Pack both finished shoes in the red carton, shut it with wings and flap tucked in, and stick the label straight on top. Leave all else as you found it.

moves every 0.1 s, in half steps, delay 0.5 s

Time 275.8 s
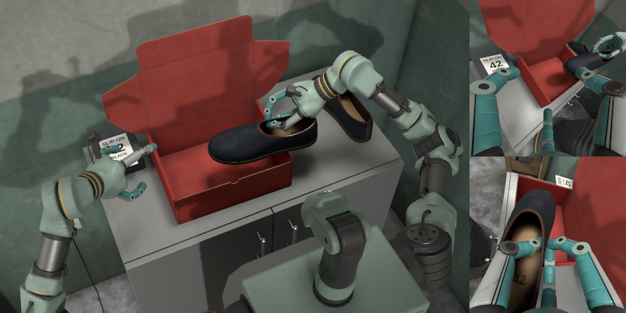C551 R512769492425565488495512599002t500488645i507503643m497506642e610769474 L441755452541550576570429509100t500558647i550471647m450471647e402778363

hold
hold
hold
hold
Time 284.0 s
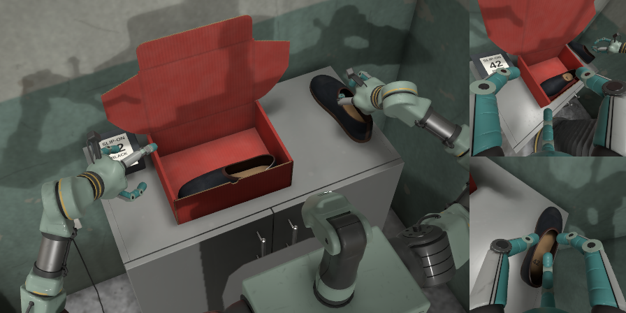C551 R573789533469565569590497544034t500475647i522513647m478513647e645774454 L441755452541550576570429508100t500558647i550471647m450471647e402778363

R493550512t500504500i497498500m504498500
R495534509499504504500t500511500i490494500m510494500
R498524506t500506498i492495497m508495497
Rt500502500i498499500m502499500
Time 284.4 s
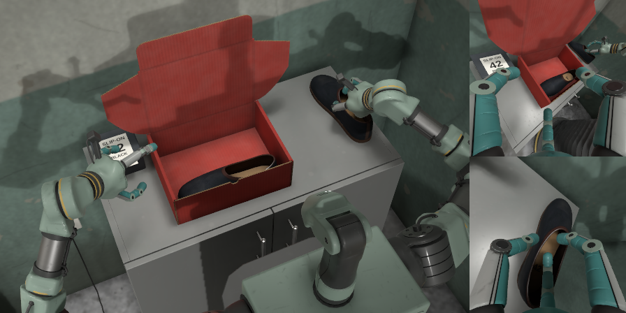C551 R571801538471571564589496545034t500475647i522513647m478513647e639779456 L441755452541550576570429508100t500558647i550471647m450471647e402778363

Rt500502499i498499499m502499499
Rt500512496i488493494m512493494
Rt500521489i476486484m524486484
Rt500524486i474485480m526485480
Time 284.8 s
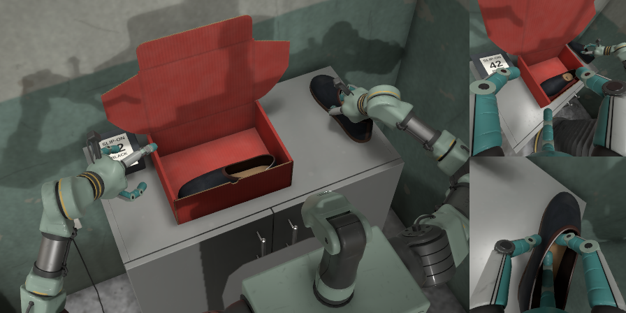C551 R570808540471572564591500542018t500483646i515509646m485508646e637783456 L441755452541550576570429508100t500558647i550471647m450471647e402778363

Rt500519489i482487486m519488486
Ri484488488m518488487
Rt500517490i485489488m517489487
Rt500517491i485489489m516489488
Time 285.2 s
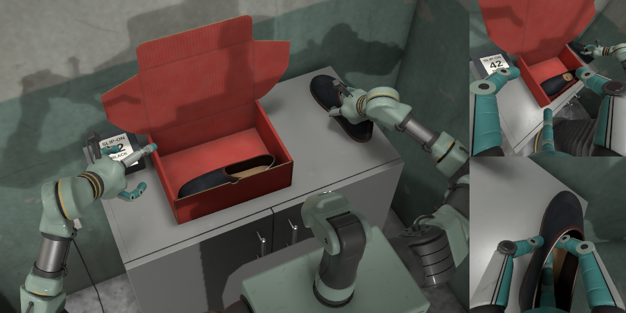C551 R570809540471572564591500542004t500486645i506506642m493505642e637783456 L441755452541550576570429508100t500558647i550471647m450471647e402778363

Rt500516491i486490489m515490488
R503496500t500515492i487490490m515490489
Rm514491490
Ri488491491
R501496498t500514493m513491491
Ri489491492
hold
Rt500520489i483488486m519488485
Rt500521487i481487484m521487483
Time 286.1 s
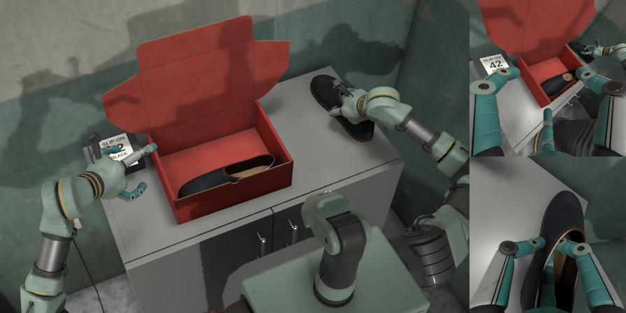C551 R570809541471572564591500542003t500487645i505505642m494505643e637783456 L441755452541550576570429508100t500558647i550471647m450471647e402778363

R501492496t500522487i480486483m522486482
R502488494
R503478490504500501500
R506466487509500502500
R507452475512498504500
R508438463513496506500
R506426444513492506500
R505420425513486506500
R503414408512480507500
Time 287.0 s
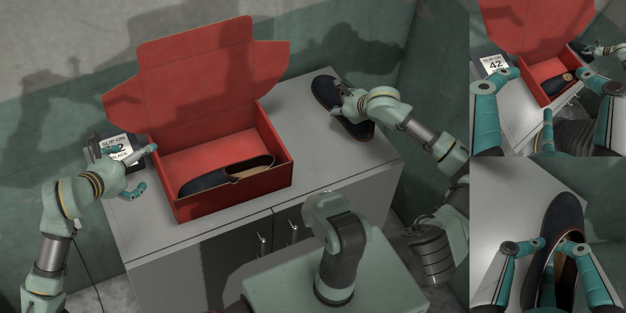C551 R570808540471571564591500542002t500488645i504505642m494505643e638783455 L441755453541550576570429508100t500558647i550471647m450471647e402778363

R499414398512474507500
R492418397509468507500
R481424401508464506500
R468434414506458505500
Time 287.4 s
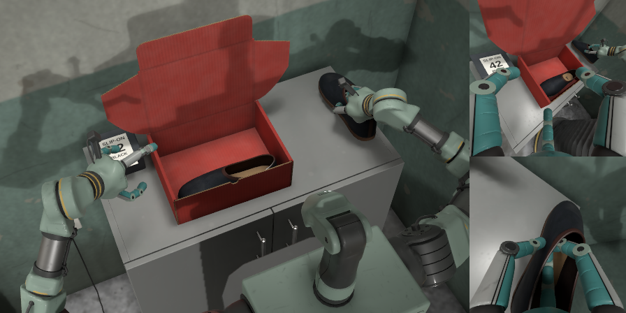C551 R571799535467566568590499544002t500488645i504506642m494504642e645778452 L441755452541550576570429508100t500558647i550471647m450471647e402778363

R456444430503454502500
R447452441503450502500
R443458450502448501500
R439460452502448501500
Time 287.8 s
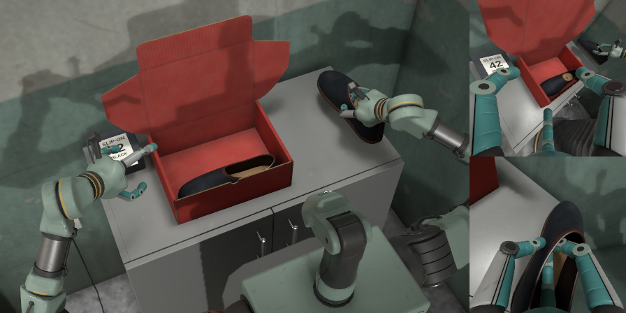C551 R571787520456561566583500555002t500488645i504506642m494504642e655769445 L441755452541550576570429508100t500558647i550471647m450471647e402778363

R437460453502448501500e463520537
R433462455503446500500
R430464460503446500500
R421470468501446498500
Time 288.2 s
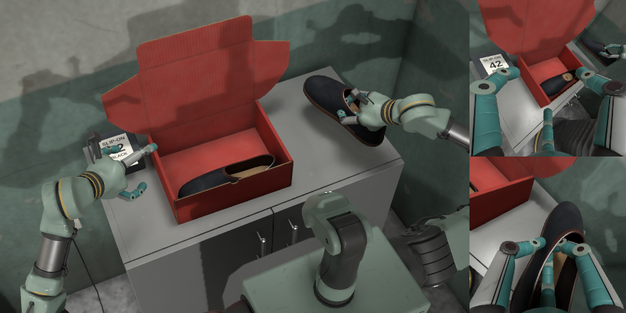C551 R564778509441559555568500574002t500488645i504506642m494504642e657765444 L441755452541550576570429508100t500558647i550471647m450471647e402778363

R409474474502448497500
R396480484504448495500
R384486492507448495500
R374490498507448495500
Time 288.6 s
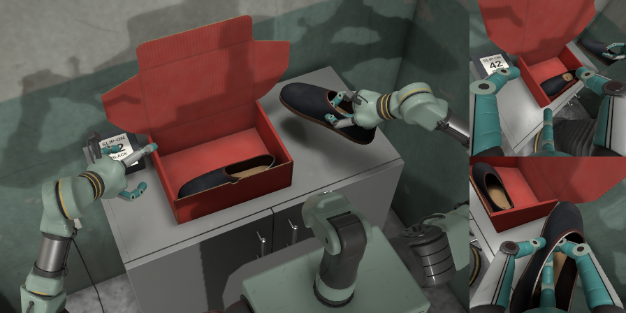C551 R554773502428559537545500589002t500488645i504506642m494504642e651767450 L441755452541550576570429508100t500558647i550471647m450471647e402778363

R369492501507448495500e347506578
R368492503505450494500
R368494503505450494500
R369494501505450494500
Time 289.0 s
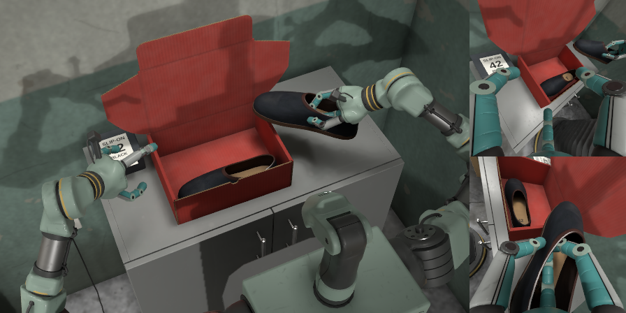C551 R540770498422560516519498598002t500488645i504506642m494504642e637770461 L441755452541550576570429509100t500558647i550471647m450471647e402778363

R372494501508450493500
R382494501507454495500
R400494500507462495500
R426496500505472497500
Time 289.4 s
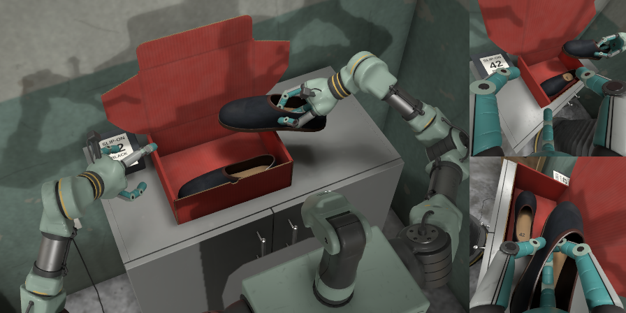C551 R520770498422563495491496599002t500488645i504506642m494504642e614770472 L441755453541550576570429509100t500558647i550471647m450471647e402778363

R452496500504482498500
R474494500
R490494500502496501500
hold
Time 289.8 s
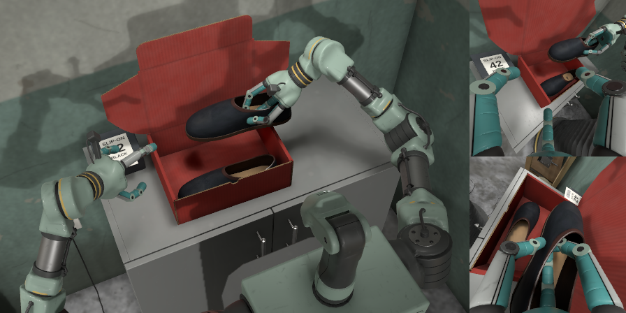C551 R500770498428566477465494593002t500488645i504506642m494504642e591765478 L441755452541550576570429509100t500558647i550471647m450471647e402778363

hold
hold
R497504500500498497500 L502492504498498496500
R490512503498496493500 L500486513495496491500
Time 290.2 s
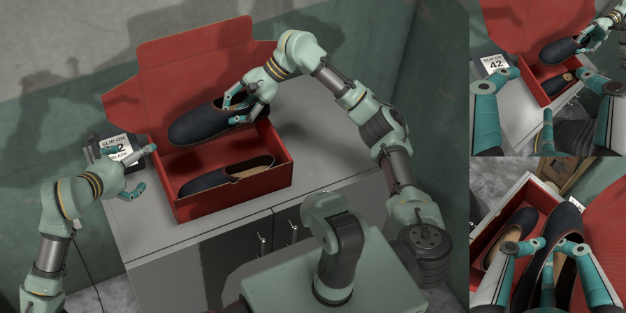C551 R492770498432568471455494589002t500488645i504506642m494504642e583762478 L440755452541550576570429508100t500558647i550471647m450471647e402778362

R481532505497494488500 L497476526489492481500
R475550509495494483500 L493468538484486472500
R477572507497496485500 L493462548479484465500
R485588506499498489500 L491456554477480461500
R493600502e476556489 L492454555477480459500
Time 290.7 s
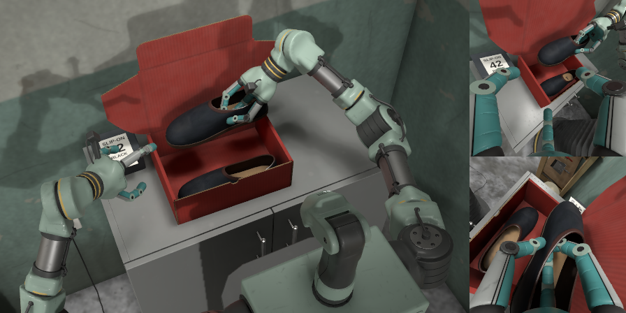C551 R491771498434569470454495589002t500488645i504506642m494504642e581761478 L440754453542550576568427510100t500558647i550471647m450471647e402777363

R500604500e486568486 L491452557477480459500
R504598498500500500500 L493452558475480457500
R506588499 L491452557475480457500
R508572499 L491452557475480457500
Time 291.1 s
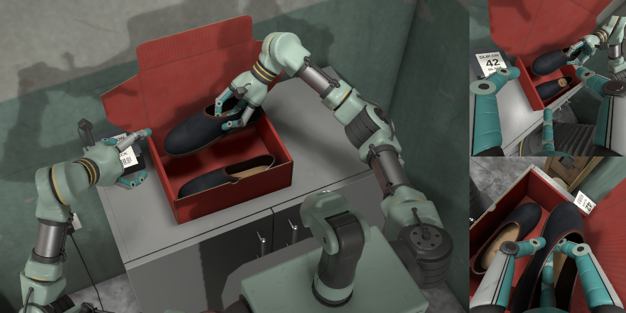C551 R487783500441573467451501587002t500488645i504506642m494504642e574762478 L439749461545550574552418524100t500558647i550471647m450471647e403774372

R510558500 L491452557475478457500
R510546500 L491452557477478459500
R510538500 L491454557477478459500
R507530501 L491454557477480459500
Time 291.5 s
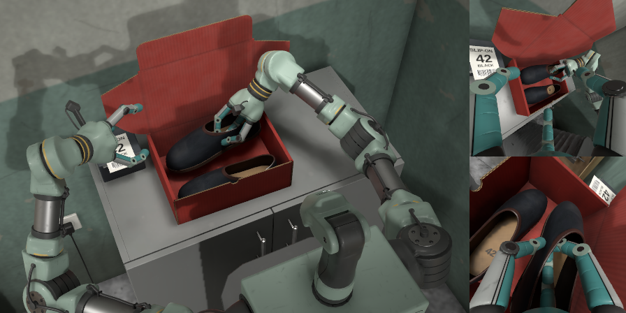C551 R487796500441574466451501587002t500488645i504506642m494504642e573772475 L437743469548549572533413538100t500558647i550471647m450471647e406768382

R507522501 L493454558475480457500e536456564
R506512499 L491452557475480457500
R502508497 L493454558477480459500
R502502497 L500458558478480460500
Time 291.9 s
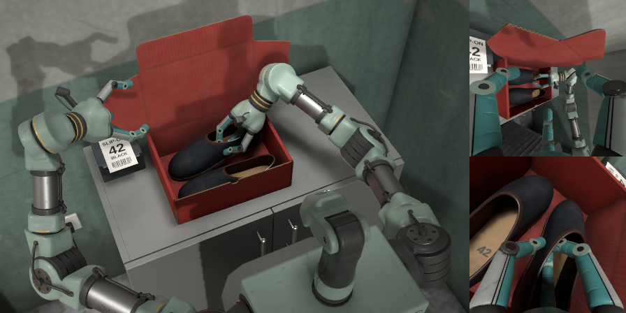C551 R488805500441574466451501587002t500488645i504505642m494504642e574777474 L435736478551548572508415551100t500558647i550471647m450471647e409762390

L510466559480482464500
L525478555484486472500
L534490550489490481500
L534496537
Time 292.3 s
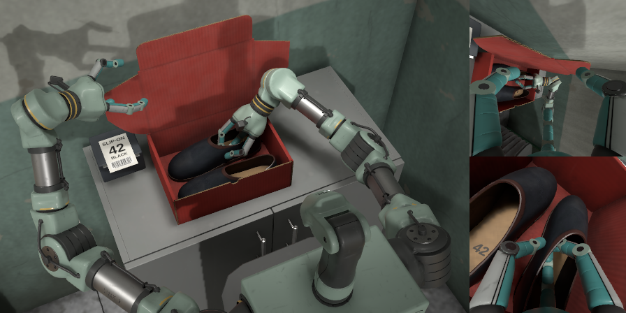C551 R489808501441573466451501587002t500488645i504505642m494504643e575779473 L433729488555545571480425563100t500558647i550471647m450471647e414755399

L525500523
hold
L508498503
hold
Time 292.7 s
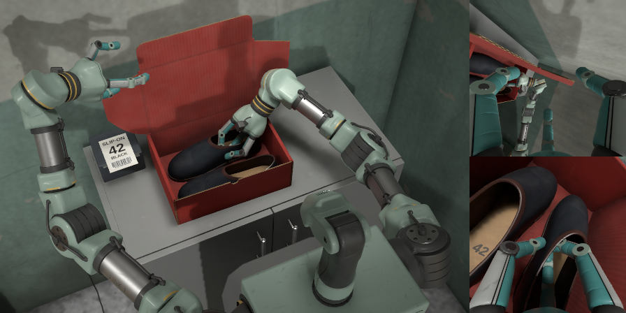C551 R489809501441573466451501587002t500488645i504505642m494504642e575779473 L436726496556543571466434567100t500558647i550471647m450471647e420749406

hold
hold
L502498497
L504498498
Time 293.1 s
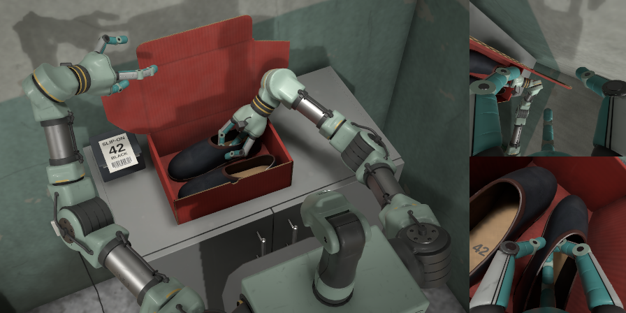C551 R489809501441573466451501587002t500488645i504505642m494504642e575779473 L439726499556542571464435567100t500558647i550471647m450471647e422749408

L512500501
L523504506502500501500
L544508515503502502500
L560512521502502504500
L567512525503504505500
L564512522505504507500
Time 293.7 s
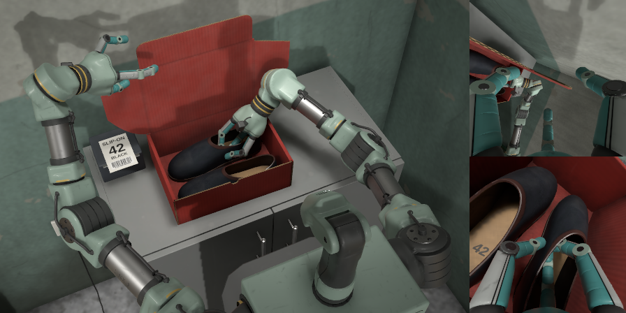C551 R489809501441573466451501587002t500488645i504505642m494504642e575779473 L439726499556542571464435567100t500558647i550471647m450471647e422749409

L553512514512508514500
L540512504518512522500
L528510494525518530500e508520506
L521510489527520534500
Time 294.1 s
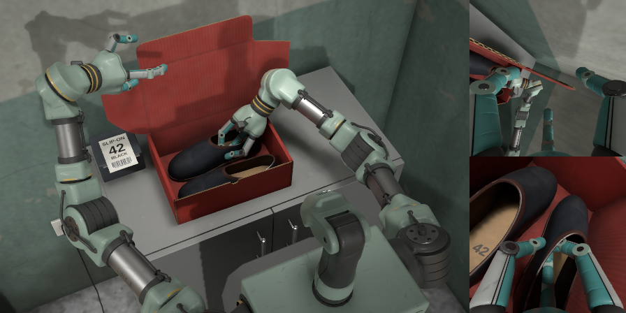C551 R489809501441573466451501587002t500488645i504505642m494504642e575779473 L446728502556542571465434566100t500558647i550471647m450471647e424752411

L517512485530522536500
L515514484530524539500
L514516483530524539500
L514518483530524539500i502503500
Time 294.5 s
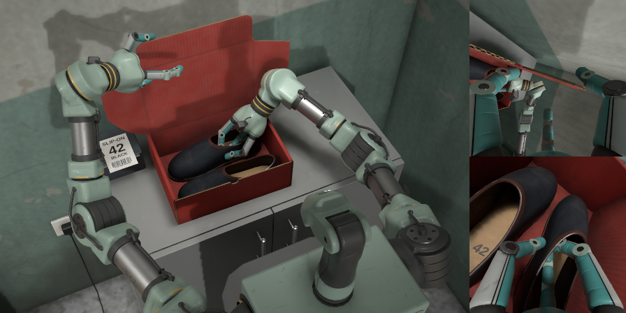C551 R489809501441573466451501587002t500488645i504505642m494504642e575779473 L453730504556542571476426563100t500558647i550471647m450471647e426755413

L514520483532524540500
L512522484532524540500t500497500i505503500
L511526483532526540500t500495500i507503499
L508528483533526542500i508503499
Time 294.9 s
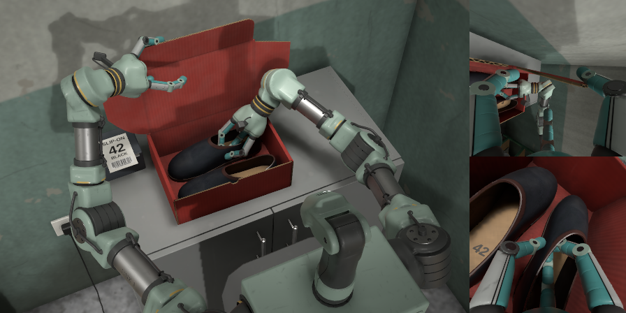C551 R489809501441573466451501587002t500488645i504505642m494504643e575779473 L455732502556542571498415552100t500560647i547468647m450471647e425757411

L508532483533526542500i510503500
L508536483532526540500t500495500i512503500
L508544483530524539500t500495501i513502501
L509550482528522535500i515502500
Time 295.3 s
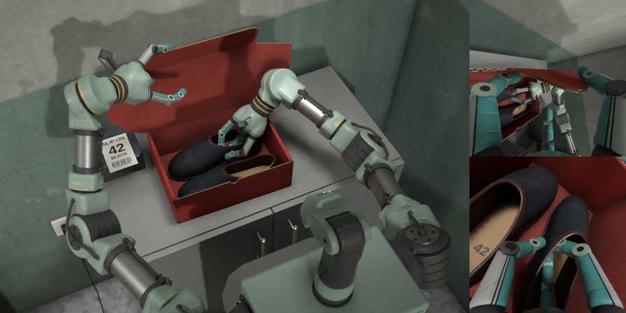C551 R489809501441573466452501587002t500488645i504505642m494504643e575779473 L456735499556543571521410537099t500560646i543468646m450471647e423760408

L508558483523518529500i515501500e496550479
L507564488515514520500
L505562494509510512500i512496499
L504556495i509494499
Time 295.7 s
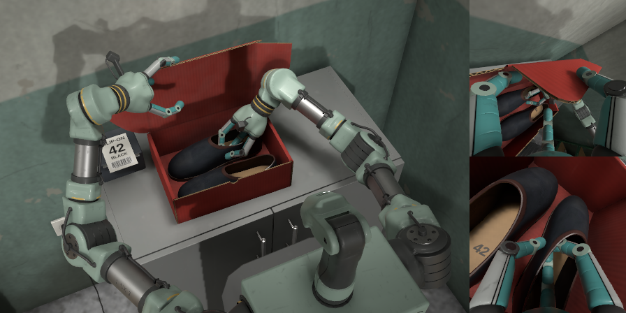C551 R489809501441573466452501587002t500488645i504505642m494504643e575779473 L457740496556542572543412519097t500559646i545472646m450471647e420764405

L502542497i507493499
Lt500495500i505493499
L500516500499500502500i503494499
L500508500i501495500m501500500
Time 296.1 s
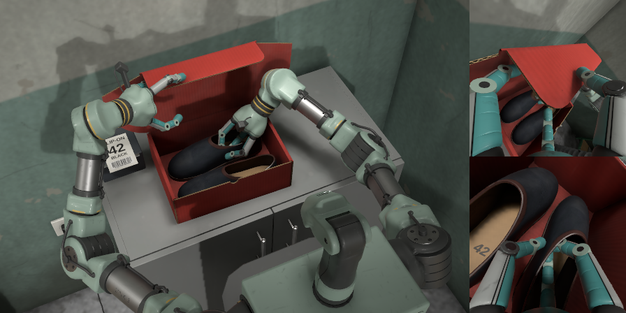C551 R489809501441573466451501587002t500488645i504505642m494504642e574779473 L458748494556541572555416506100t500559647i554477647m450471647e419772401

Lt500493500i492500501m505503500
Lt500492500i489503501m508504500
Lt500493500
Lt500501500i500499500m496498500
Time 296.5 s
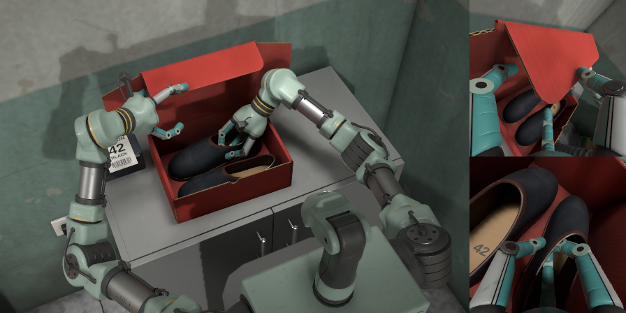C551 R489809501441573466451501587002t500488645i504505642m494504642e574779473 L458753494556541572556417504103t500559647i556472646m450471647e419775400

Lt500501500
L498500499
L500492500
L500482503497498498500t500497500
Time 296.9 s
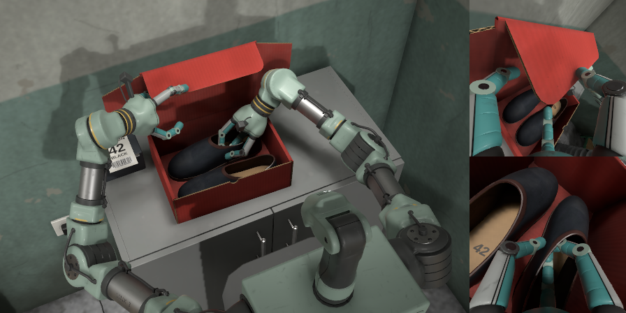C551 R489809501441573466451501587002t500488645i504505642m494504642e574779473 L458753494556542572556417504092t500557647i547473647m456474647e419775400

L501464506494498495500
Rt500521487i482486484m521487483 L501450508492496491500t500496500
Rt500514492i489490491m514491490 L501440511486492486500
R500498497t500500498i504499500m499500499 L500438513482488481500t500496501
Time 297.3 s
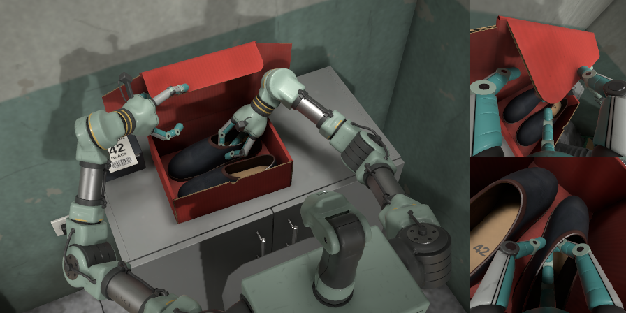C551 R489809501441573466451501587002t500488645i504505642m494504642e574779473 L458753494556542572556417504101t500561646i550471647m450471647e419775400

R500496497t500491501i515505504m488507503 L497442510479486475500
R501492498t500490502i517506505m487507504 L491450505478484473500
R504480498t500490502i518506505 L474458495481486475500
R510466500i515505503m493504502 L454466481486488482500t500498500e489478494
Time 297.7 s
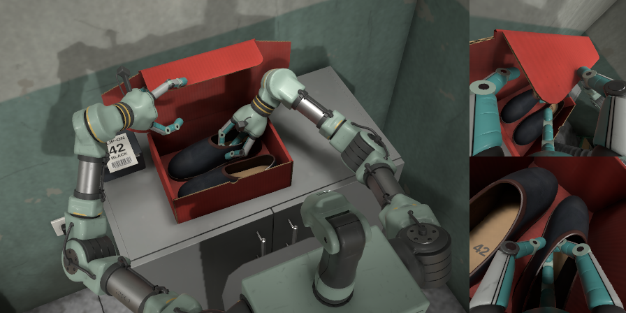C551 R489809501441573466451501587002t500487645i504505642m493504643e574779473 L458747495557542571552415508100t500559646i550471647m450471647e419770402

R520444500i511504501 L432472470t500500499e479480481
R530424504500504500500i507502501 L418476461497498498500t500501500e472480471
R545404505500508500500i503500500 L420480463502504507500t500502500
R558392505502512501500i496498500 L428486469508508516500
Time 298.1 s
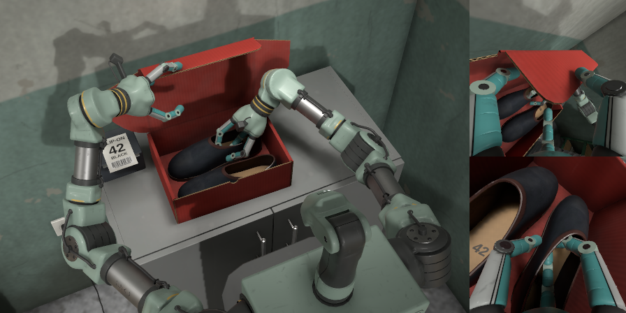C551 R489808501441574466451501587027t500477646i518512646m482510646e575779473 L456740497557542570540411522099t500557647i550471647m450471647e420764405

R569392506508512503500i494498499 L446488478512512527500
R579398506515508507500t500495500i499500499m495503500 L460490486517516536500
R585414508525500510500t500487500i508506499m488507500 L468490492519518540500
R588428511534492514500t500479500i517510500m482510500 L471490495521520545500
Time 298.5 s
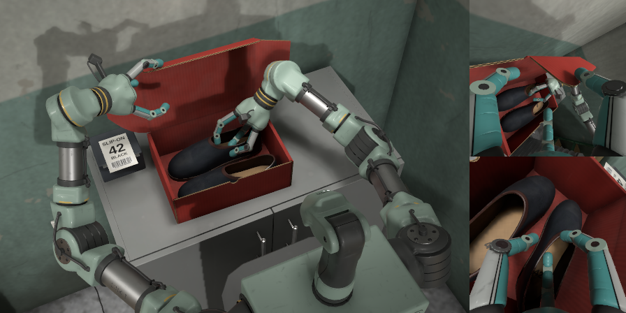C551 R493797502440574468454501589039t500475647i528515648m478513647e578774475 L444736491557543570537410525099t500557647i550471647m450471647e416760401

R589440514540486517500t500475500i521513500m478513500 L471492495521520545500
R590446515545482517500t500480500i518511500m481511500e570508489 L469492494521522545500
R590450515546482516500 L472492493521522545500
R590450515546482516500 L472492493519522543500
